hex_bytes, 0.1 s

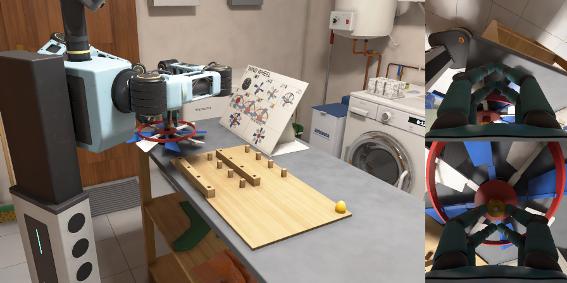R -164 474 1369, 0 100 0, 4 0 100, 24, tips 18 -19 131, 19 20 131, -19 8 127, -19 -6 127. L -288 508 1498, 13 99 -11, 66 0 75, 0, tips 19 5 130, 19 -8 130, -19 -7 131, -19 7 131. Base. Camera 553, 0 37 93, 100 0 0

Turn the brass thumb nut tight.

8057D28008007FCAB6EB48007F180780081A80D80081980A8007E780A800800800800800800FFF800800800800800800800800800800800800800800800
